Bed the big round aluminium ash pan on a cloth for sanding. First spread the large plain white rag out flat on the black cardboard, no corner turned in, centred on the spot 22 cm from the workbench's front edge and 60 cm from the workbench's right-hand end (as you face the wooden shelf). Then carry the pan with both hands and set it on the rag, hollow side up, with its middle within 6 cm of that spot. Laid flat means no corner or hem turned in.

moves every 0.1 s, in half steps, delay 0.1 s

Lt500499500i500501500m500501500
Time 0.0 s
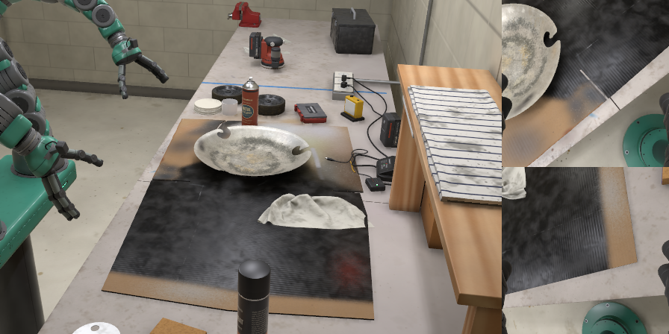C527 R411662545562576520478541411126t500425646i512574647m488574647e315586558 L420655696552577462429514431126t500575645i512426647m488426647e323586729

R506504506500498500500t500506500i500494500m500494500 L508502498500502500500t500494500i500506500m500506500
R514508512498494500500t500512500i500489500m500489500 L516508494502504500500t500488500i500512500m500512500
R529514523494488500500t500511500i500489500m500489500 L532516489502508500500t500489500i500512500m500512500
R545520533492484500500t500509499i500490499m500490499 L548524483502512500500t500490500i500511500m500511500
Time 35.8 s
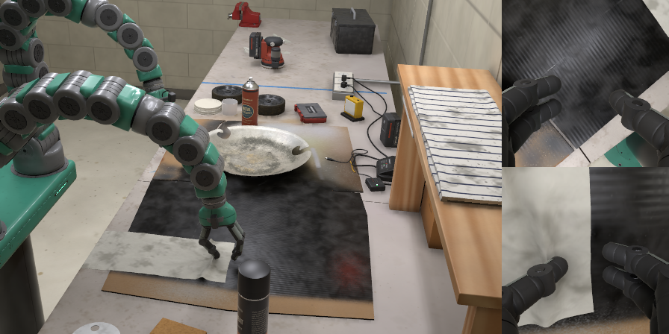C527 R489722570520598497597480489030t500476646i512523647m488523647e421623578 L444682656529591470427500431042t500530645i512471646m488471646e369586683

R510514498
R512510498
R516504498
R520502498
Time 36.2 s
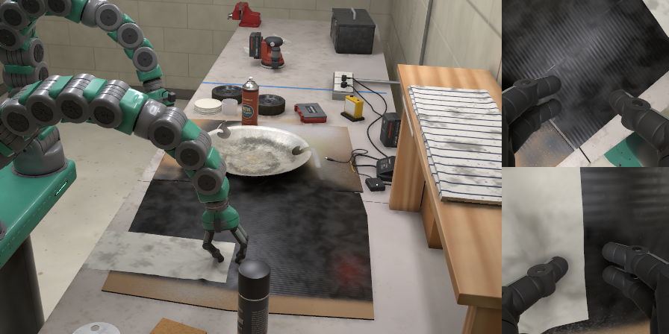C527 R491724570520598498597480489030t500476645i512523647m488523647e422625578 L444682656529591470427500431042t500530645i512471646m488471646e369586683

R524502499
R522502499
R522502499
R520502498
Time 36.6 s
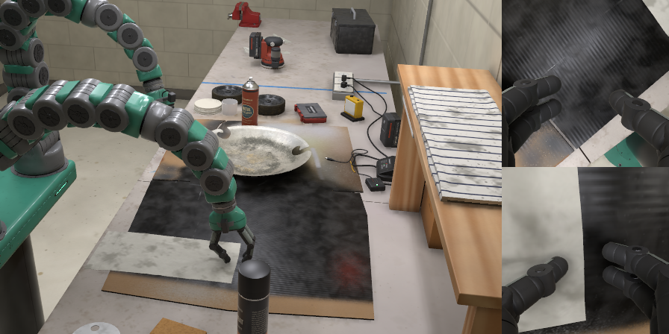C527 R496724569520598498597480489030t500476645i512523647m488523647e426627578 L444682656529591470427500431042t500530645i512471646m488471646e369586683

R518502498
R512502498
hold
hold
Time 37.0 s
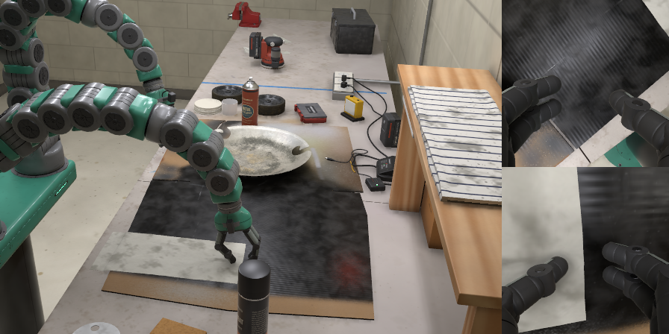C527 R499724569520598498597480489030t500476645i512523647m488523647e428629579 L444682656529591470427500431042t500530645i512471646m488471646e369586683

hold
R500498500502502500500t500494501i500505500m500505500
R500490502t500492500i500506500m500506500
R500480506504504500500 L502500502
R502472510506506502500t500498500 L504502508498500500500
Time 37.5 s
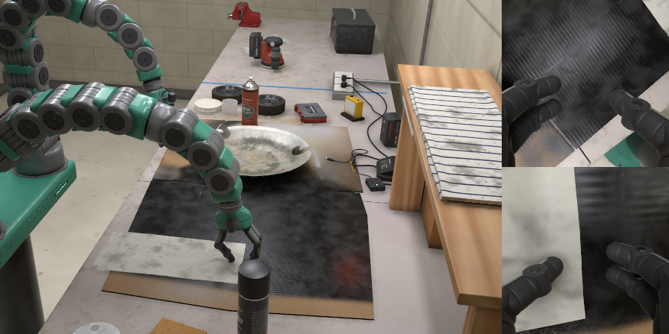C527 R499723569520598498597480488040t500470646i512527647m488527647e428629578 L444682656529591470427500431042t500530645i512471646m488471646e369586683

R504466516510510504500 L508502518496496500500
R507458524514514504500 L509504530494492500500
R511452534516518506500t500501500 L515506544490488502500
R513452546520520506500 L521508559488486502500
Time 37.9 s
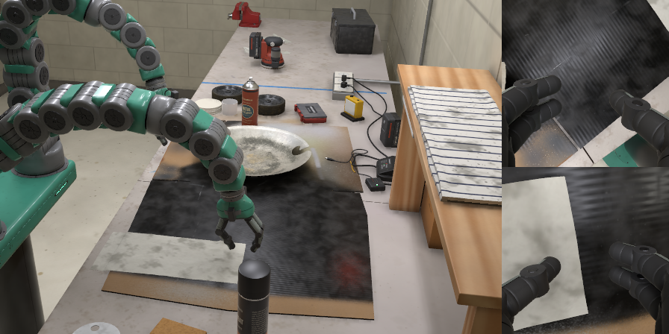C527 R500715573518598505596484478042t500470646i512529647m488529647e428627579 L446683661530590468430498429042t500530645i512471646m488471646e371586687

R515452556522522507500 L526510575484482502500
R516454562524524509500 L532512587482476502500
R518456566526526509500e521524523 L536514595480474502500
R516462572528526511500 L538516601480472502500
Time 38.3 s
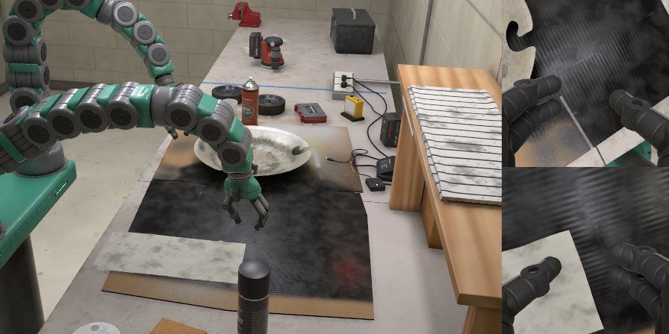C527 R503705586514597518592494460042t500470646i512529647m488529647e431627582 L452684677534586461441487420042t500530645i512471646m488471646e376588703

R516462574526526509500 L537516603478472501500
R518462570526526509500e518516506 L536514601478472501500
R520468571528526509500e518512498 L536512601480472502500
R516476568528526511500e514510494 L536512599480474502500
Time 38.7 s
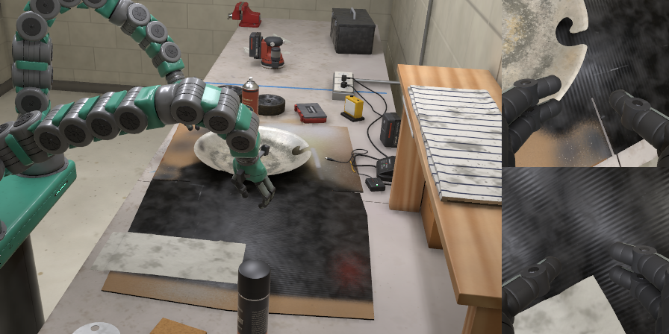C527 R507696601514593533582508443042t500470646i512529647m488529647e434632586 L460687699541579455458473413042t500530645i512471646m488471646e381593725

R516482570528526509500e510510500 L534514597480474502500
R516488568528526509500 L536512597480474500500
R516496566528526509500 L536510593480474500500
R516502566528526509500 L534514591482476502500
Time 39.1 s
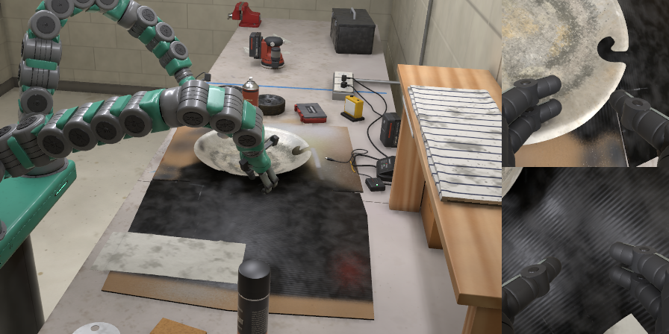C527 R511693616515586548569525432042t500470646i512529647m488529647e437634586 L468690719549572452475459412042t500530645i512471646m488471646e383599744

R516506566526528509500 L532514587482476502500
R514508566526528509500 L532512589482476502500
R514506564526526507500 L532512587482476502500
R514506566528526507500 L532510587482476500500
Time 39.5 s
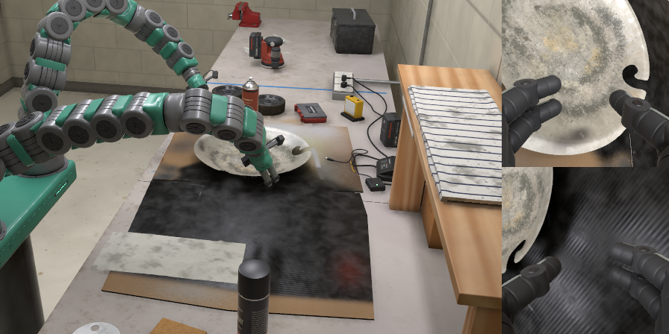C527 R514694631521577560552543427042t500470646i512529647m488529647e437636589 L475692738556567451490447416042t500530645i512471646m488471646e386607759

R516508564526528509500 L532512587482476500500
R514510566526526509500 L532512589482474502500
R514512564526526509500 L532514585482476502500
R512512562524526507500 L530518581482478500500
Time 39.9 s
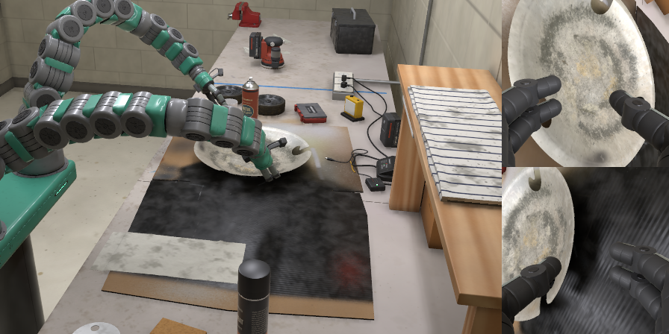C527 R518695645529566569535560428042t500470646i512529647m488529647e436637593 L482694757564561453505435424042t500530645i512471646m488471646e388615771

R509520556522522507500 L526524569484480500500
R509524550518518504500 L523528555488482500500
R507532540514514504500 L519534540492486500500
R503534532510510502500 L513536528494490500500
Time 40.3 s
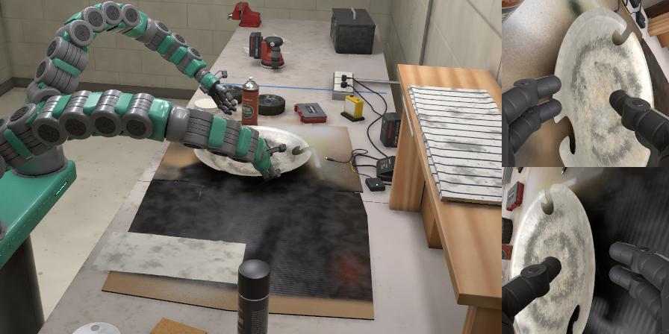C527 R520700657536557573522571433042t500470646i512529647m488529647e435640598 L487700771570556455515428433042t500530645i512471646m488471646e391624780

R504532518506508500500 L508534514496494500500
R502530512 L506532506
R498524506 L502526498
R498520504500500502500 L500518498
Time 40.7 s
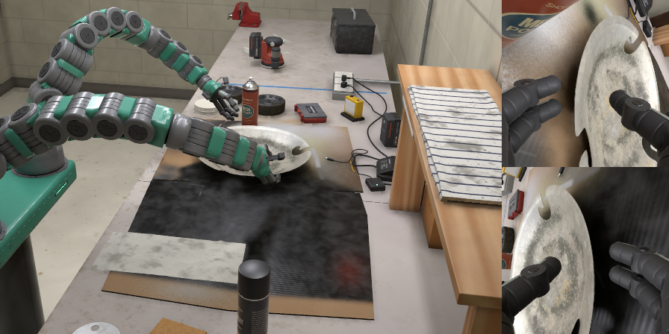C527 R521706661539555574518574435042t500470646i512529647m488529647e435645601 L489707773571555456517426435042t500530645i512471646m488471646e393630783

L500510498
R500504502500500500500
hold
hold
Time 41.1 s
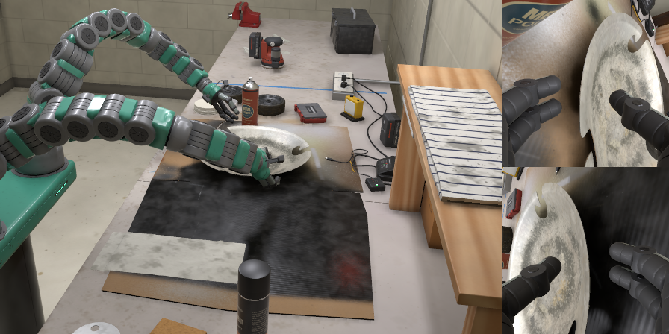C527 R521708661539555574518574436042t500470646i512529647m488529647e435646601 L489709773571555456517426435042t500530645i512471646m488471646e393632783

R498504504 L502504498
R496510508 L502508492
R496516516 L504516482
R495520522 L507520476
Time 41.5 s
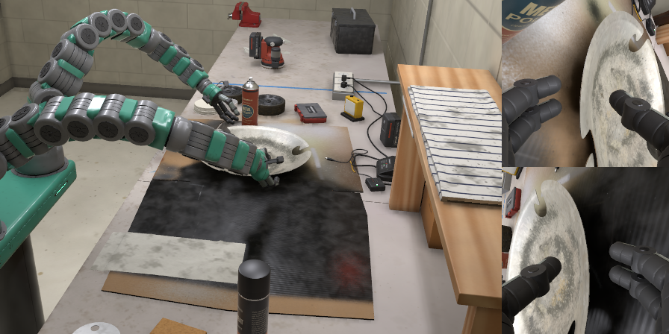C527 R520710662539555574518574436042t500470646i512529647m488529647e435646602 L489710772571555456517426435042t500530645i512471646m488471646e394632783

R493526526 L509526470
R491528528 L509528468
R491526528 L507528468
R493524528 L507526472
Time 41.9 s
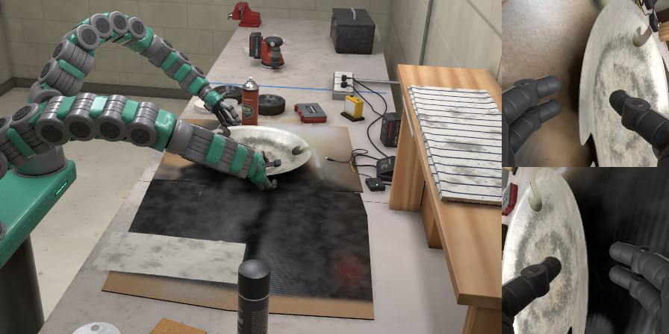C527 R519715668539555574518574436042t500470646i512529647m488529647e435649605 L491715766571555456517426435042t500530645i512471646m488471646e395636782

R493522522 L507522478
R494518518 L504518480
R496514514 L502512484
R498510510 L502506490
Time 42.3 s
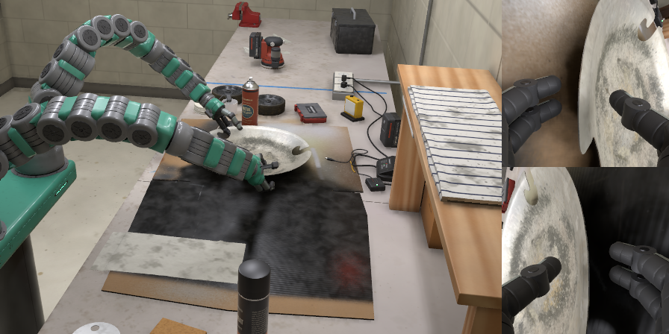C527 R517719672539555574518574436042t500470646i512529647m488529647e435651609 L492720761571555456517426435042t500530645i512471646m488472646e397639780

L502504496
hold
Lm500498501
L500502500498500500500
Lm500497501
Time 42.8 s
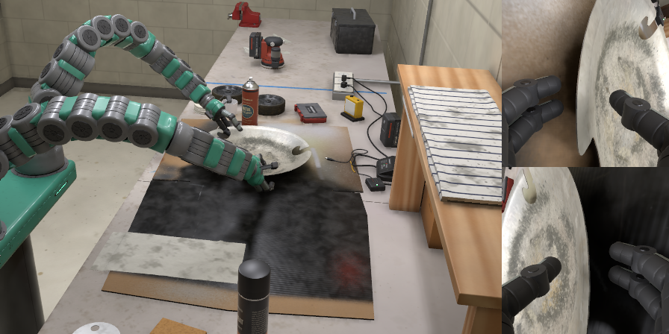C527 R517720673539555574518574435041t500470646i512529647m488528647e435652610 L493720760571555457518426435041t500530645i512471646m488473646e397639780

Rt500503500i500497500m500497500 Lt500497500i500502500m500501500
Rt500506500i500495500m500495500 Lt500495500i500504500m500505500
Ri500495500m500495500 L502502498t500495500i500504500
Rt500506500i500495500m500495500 Lt500495500i500504500m500505500
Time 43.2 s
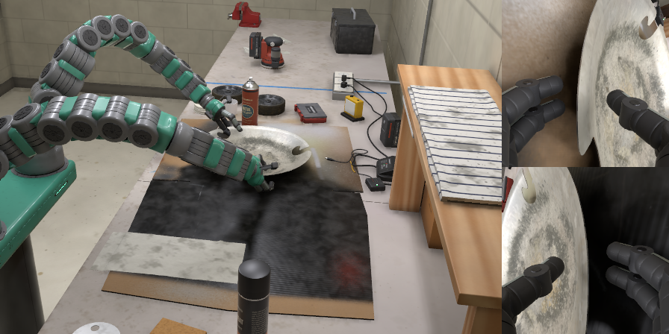C527 R517720673539555574518574435034t500474646i512526647m488525647e435652610 L493720760571555456518426435035t500527645i512474646m488476646e397639780

Rt500506500i500495500m500495500 L500500500t500495500i500504500m500505500
Rt500506500i500495500m500495500 Lt500495500i500504500m500505500
Rt500506500i500495500m500495500 Lt500495500i500504500m500505500
Rt500506500i500495500m500495500 Lt500495500i500504500m500505500
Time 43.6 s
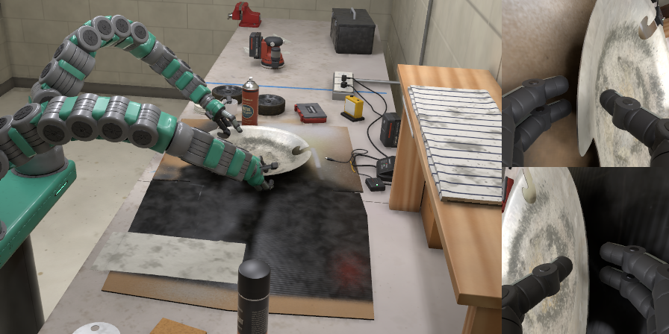C527 R517720673539555574518574436021t500481646i512520647m488519647e435652610 L493720760571555456518426435024t500521645i512478646m488481647e397639780

Rt500506500i500495500m500495500 Lt500495500i500504500m500505500
Rt500506500i500494500m500495500 Lt500495500i500504500m500505500
Rt500506500i500494500m500495500 Lt500495500i500504500m500505500
Rt500501500i500494500m500495500 Lt500495500i500504500m500505500
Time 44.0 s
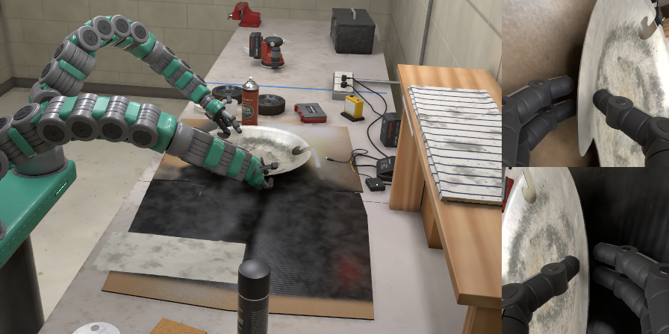C527 R517720673539555574518574436009t500487646i512514647m488513647e435652610 L493720760571555456518426435013t500515645i512483646m488487647e397639780

Ri500494500m500495500 Lt500501500i500504500m500505500
Ri500494500m500495500 Lt500501500i500504500m500505500
Rt500500499i500494500m500495500 Li500504501m500505500
Rt500506498i500497499m500498499 Li500504500m500504500
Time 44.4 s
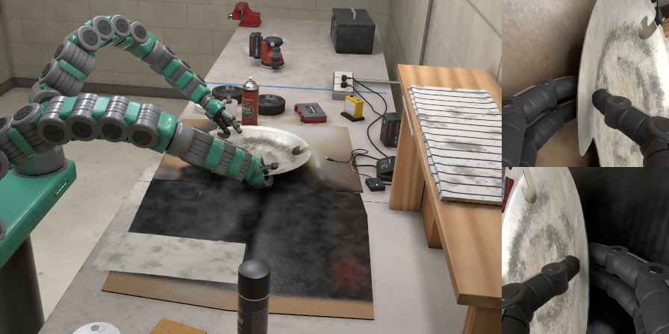C527 R517720673539555574518574436003t500487646i512507647m488508647e435652610 L493720760571555456517426435007t500514646i512487646m488493647e397639780

Rt500516493i500491495m500492495 Li500505500
Rt500526486i500484490m500484491 Li500506500
Rt500530482i500478487m500481489 Li500505500
Rt500528482i500478487 Lt500496499i500502499m500503499
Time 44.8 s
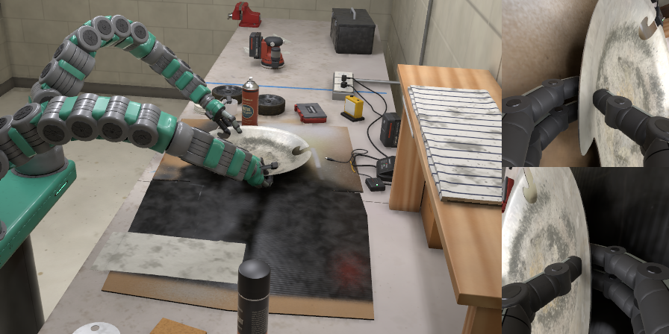C527 R517720673539555574518574436000t500491645i512506646m488504645e435652610 L493720760571555456517426435004t500515646i512493647m488496647e397639780

Ri500477487 Lt500486494i500507495m500510495
Lt500476488i500514492m500517491
Rt500527483 Lt500470482i500520488m500521487
Lt500472483i500519489m500520488
Li500520489m500521488
hold
R502498498 L500498502
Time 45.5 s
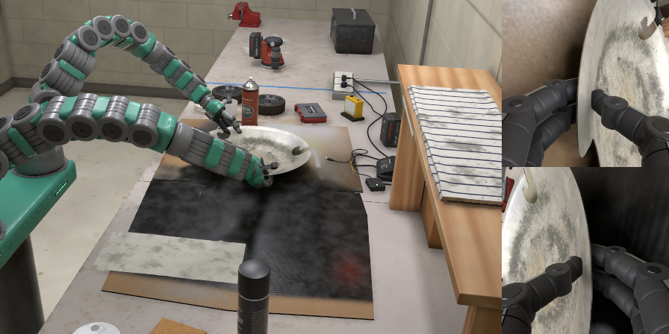C527 R517720674539555574518574436000t500491644i512505646m488504644e435652610 L493720760571555456517425436000t500511644i512496645m488499645e398639780

R500494498 L500494502
R498486494 L498486498
R496478490 L496478494
R492472482500502500500 L494472488
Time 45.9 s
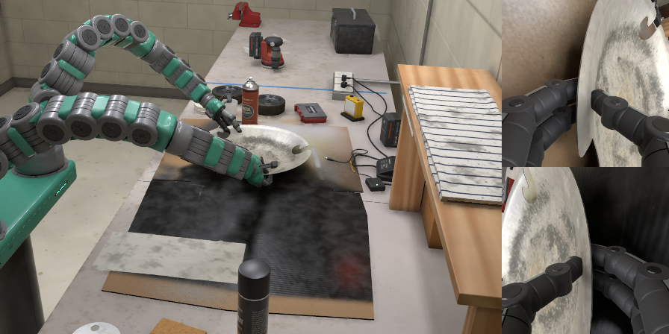C527 R517718673539555574518574436000t500491644i512506646m488504645e435651610 L493718759571555456517426436000t500511644i512496645m488499645e397638779

R487466476 L492468484500502500500
R479462465500502500500 L489464474500504500500
R473460455500504498500 L485462464500504500500
R467466441500506500500 L481466450500504500500
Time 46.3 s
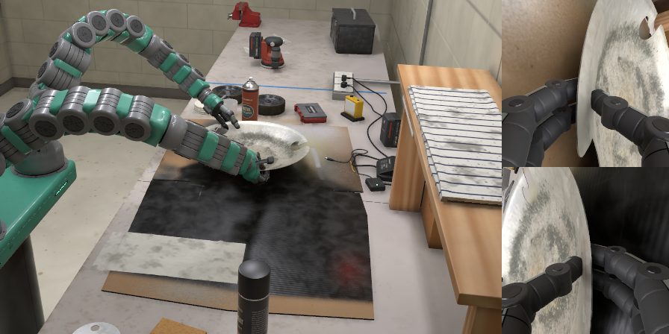C527 R513712667541555573516575435000t500491644i512506646m488504645e432645605 L491712754570555455516426435000t500511644i512496645m488499645e395633777

R460472431500506500500 L477472441500506500500
R456476423498506500500 L476480433500508500500e487474472
R450484419498506500500 L476484429500508500500e487476472
R448484415500506500500 L472488423500508500500
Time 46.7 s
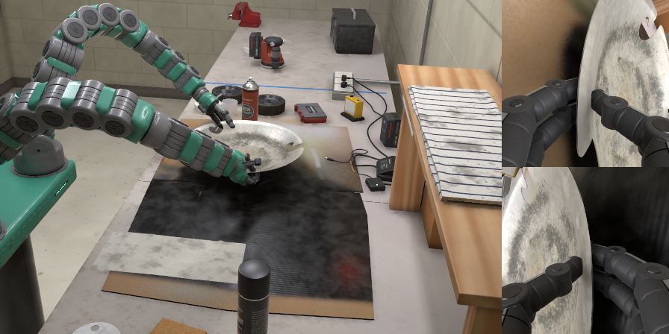C527 R505707653544555571513574434000t500491644i512505646m488504645e424636592 L486707741568555452513426434000t500511644i512496645m488499645e392628772

R446490413500508500500 L472490421500508500500
R448488413500508500500 L472492421500508500500
R446490413498506502500 L472490421500508500500
R448488413498506502500 L474488421500510500500
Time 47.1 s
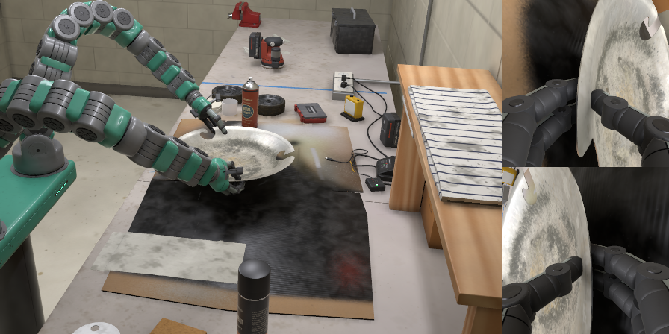C527 R494706636549554569509575434000t500491644i512506646m488504645e412632574 L480706724566555448510426434000t500511644i512496645m488499645e389625767

R448492413500508500500 L474492421500510500500m500522487
R448492411500508500500 L472494419500508500500
R446488413500506500500 L472490419500508500500
R448490413498506500500 L474490419500508500500
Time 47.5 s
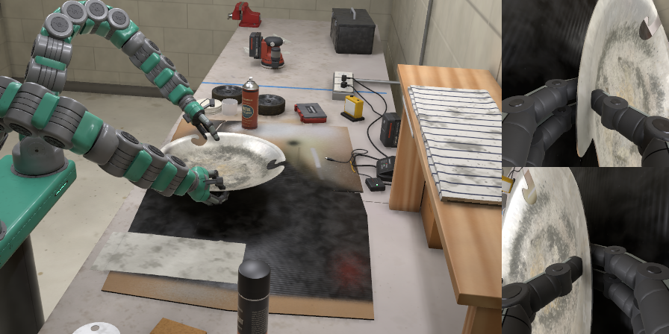C527 R483704618553554565506575434000t500491644i512505646m488504645e400629558 L475704707562555444505426433000t500511644i512496645m488499645e387624761

R450496413498508502500 L476494417500508500500
R452496409500508502500 L478498415500508500500
R454496409500508500500t500527484i500477486m500481489 L482500416500510500500
R456500407498508500500 L484502412500510500500
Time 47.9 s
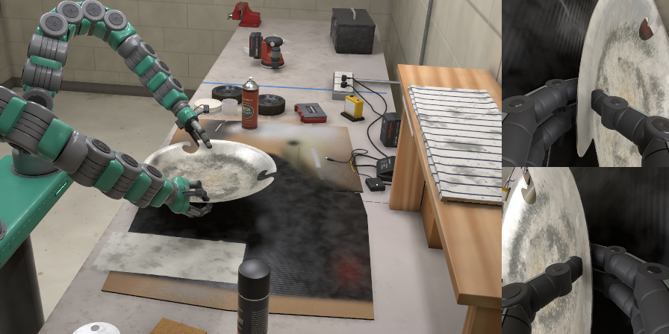C527 R472704600556554562501575434000t500491644i512505646m488504645e387627544 L470704690559555441501426433000t500511644i512496645m488499645e386625756

R458502407498508500500 L486504412500508500500
R460506405500508502500 L486506410500508500500
R460506405500508502500 L488506410500510500500
R460508405500508500500 L490506408500510500500
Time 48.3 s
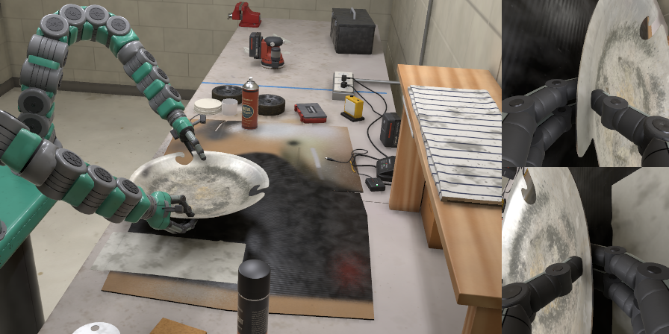C527 R464705581560555558497575433000t500491644i512505646m488504645e374627533 L467705670555555437497426433000t500511644i512496645m488499645e390629749

R462508405500508500500 L490506408500508500500
R462508405498508500500 L490506408500508500500
R462506407498508500500 L490508410500508500500
R462506409500508500500 L490508410500508500500
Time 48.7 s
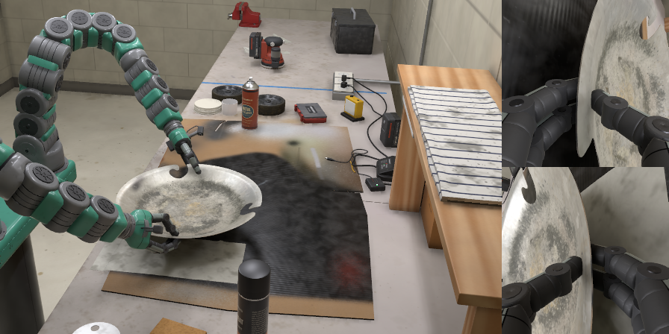C527 R456707561564554554493574434000t500491644i512505646m488504645e363628523 L465707651550555433493426433000t500511644i512496645m488499645e397633741

R464510411500508500500 L490510412500508500500
R466514417498508500500 L492514418500508500500
R470516425498506502500 L492518426500506500500
R472520435500506502500 L492522436500506500500e525532461
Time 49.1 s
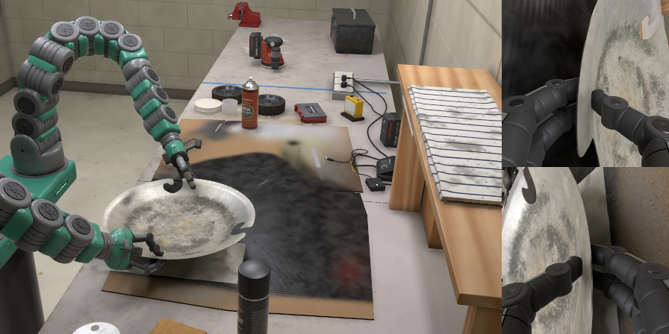C527 R448709544567554550489574434000t500491645i512505646m488504645e354630515 L463709632546555430489426434000t500511644i512496645m488499646e404638730

R475524445500506500500 L493524446e523528463
R481528458 L497526458500504498500t500473484m500522485e519526470
R487528468 L497526470e517526478
R491526478500502500500 L496524480500502500500e512520484
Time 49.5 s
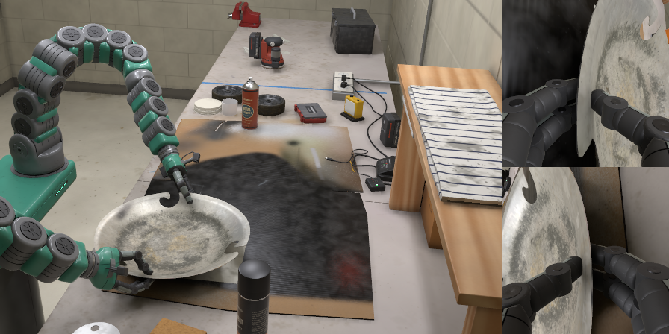C527 R444715533568554549487575435000t500491645i512505646m488504645e349634510 L462715621544555429486426434000t500511644i512496645m488499645e409645722

R494520484 L496520486e510514488
R496516490 L498516494e508510492
R498512496 L498512498e506508498
R500508498 L500510502e504506500
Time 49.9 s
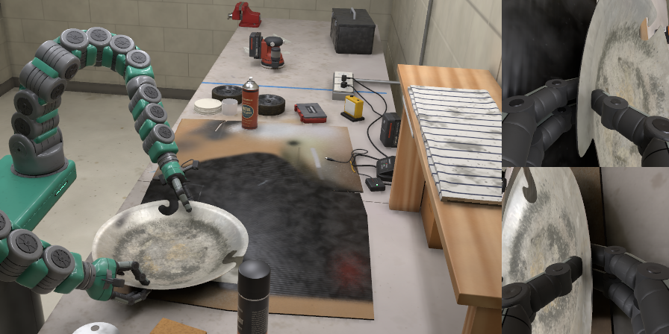C527 R442719530569554548487575435000t500491645i512505646m488504645e348639507 L461719618543555429486426434000t500511644i512496645m488499645e411649719

L498506502e502502500
R500502498 Le502500502
R500502498
hold
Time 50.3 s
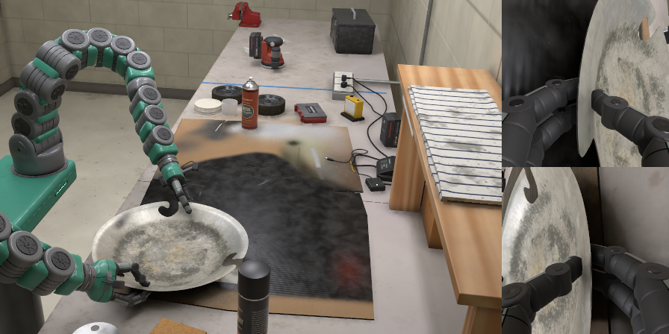C527 R442720530569554548487575435000t500491645i512505646m488503644e348639507 L461720618544555429486426434000t500511644i512496645m488499645e412649719

hold
Rt500521489i500482491m500485492 L500502502t500479489i500515493m500517491
Rt500507497i500494497m500495498 Lt500493497i500505498m500506497
Rt500499500i500501500m500501500 Lt500501500i500499500m500499500
Lt500501500i500499500m500499500
Rt500499500i500502500m500502500 Lt500501500i500498500m500498500
Rt500499500i500502500m500503500 Lt500501500i500498500m500498500
Rt500495499i500507500m500507500 Lt500505500i500493500m500492500
Rt500488499i500513500m500514501 Lt500513500i500486501m500483501
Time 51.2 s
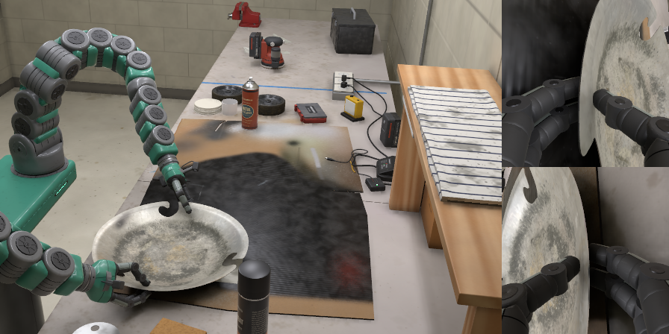C527 R442720530569554548486575435003t500487646i512508646m488506645e348639507 L461720619543555429486426434003t500515645i512493645m488496645e412649719

Rt500486500i500514501m500515502 Lt500514500i500485501m500482501
Rt500492500 Lt500507500
Ri500506500m500506501 Lt500501500m500493500
Rt500501500m500503500 Lt500497500m500497500
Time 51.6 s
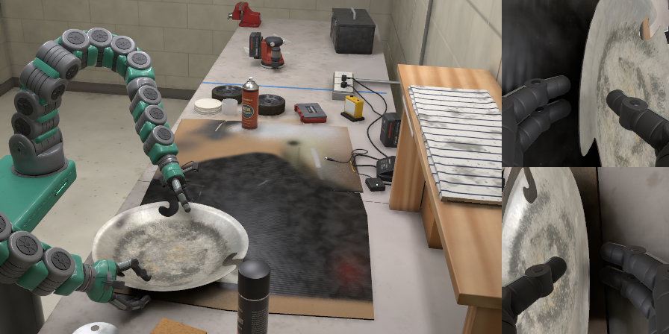C527 R442720530569554548487575435030t500475645i512522647m488521646e349639507 L461720619543555429486426434032t500527645i512478646m488479646e412649719

Rm500502500 Li500499500
Li500499500
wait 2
R500498496 L500496504
R498492492 L502492510
R496484484 L504486516
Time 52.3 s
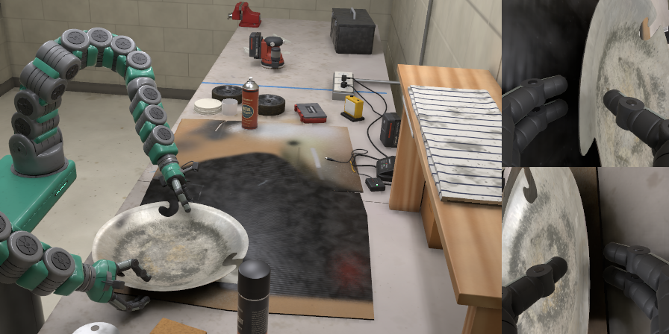C527 R442720530569554548487575435031t500476645i512524646m488523647e349639507 L461720619543555429486426434031t500524645i512477646m488477646e412649719

R497478478 L505480522
R495472472 L507472528
R493466470500500500500 L507466532
R493456470 L507456532
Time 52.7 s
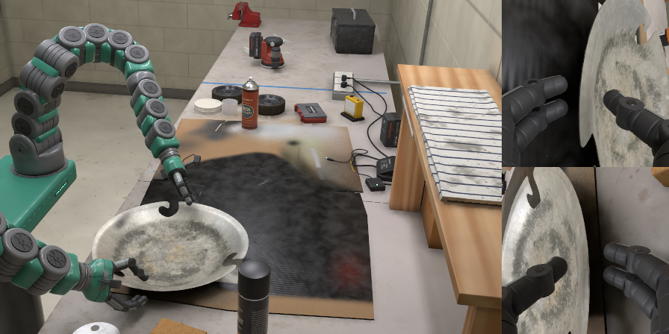C527 R441716525569555548486574435031t500476645i512524646m488523647e348636506 L462716623543555429486426434031t500524645i512477646m488477646e410644722

R495448470 L507446530
R495438472 L507438528
R495430474 L507432526
R495428476 L505428524
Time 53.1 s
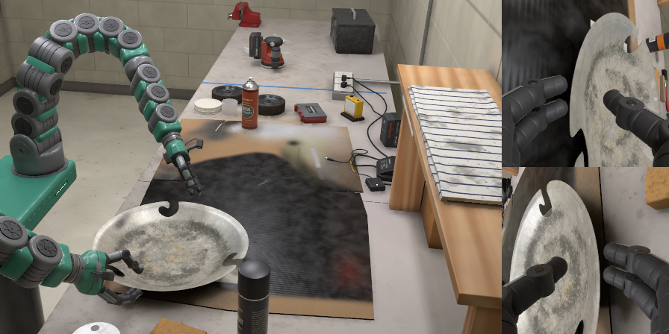C527 R440705519569555548486574434031t500476645i512524646m488523647e346628507 L464705630544555429486426434031t500524645i512476646m488477646e405632724

R495428478 L507426526
R497434478 L505432522e470448505
R496444482 L506444518e476462505
R498460488 L502460512e482472504
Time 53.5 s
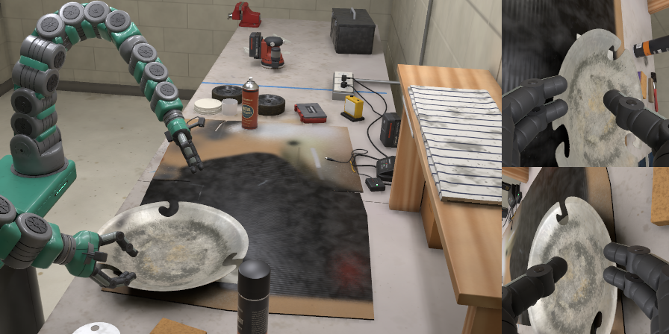C527 R439689514569555547486574434031t500476645i512524646m488523647e344619509 L465690635544555429486426434031t500524645i512476646m488477646e399617724

R500474490 L500474508e488480502
R500486496 L502486504
hold
hold
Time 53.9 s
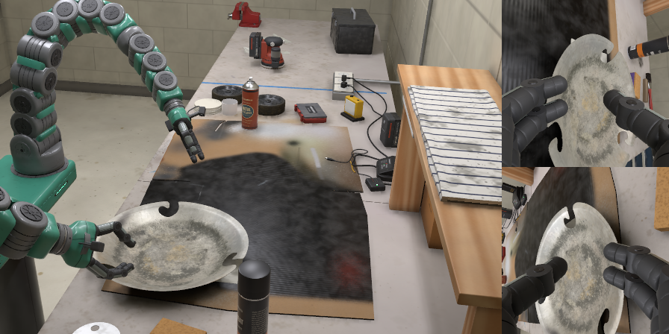C527 R439683512569555548486574434031t500476645i512524646m488523647e344616510 L465684637543555429486426434031t500524645i512476646m488477646e396612724

hold
hold
hold
hold
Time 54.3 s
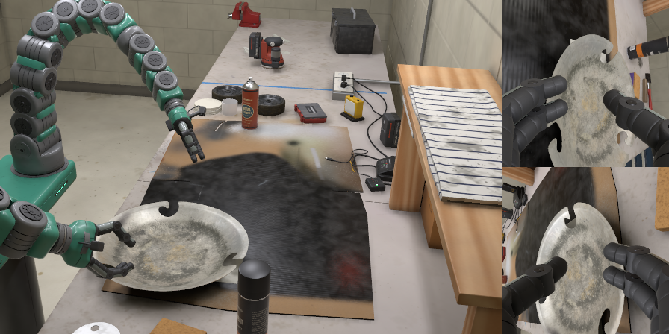C527 R439683512569555548486574435031t500476645i512524646m488523647e344616510 L465683637543555429486426434031t500524645i512476646m488477646e396612724

hold
hold
hold
hold
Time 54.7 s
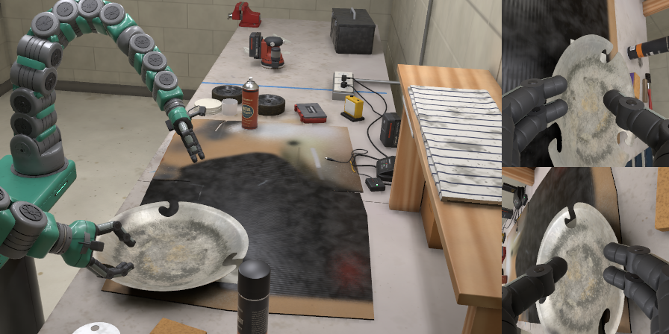C527 R439683512569555548486574435031t500476645i512524646m488523647e344616510 L465683637543555429486426434031t500524645i512476646m488477646e396612724

done
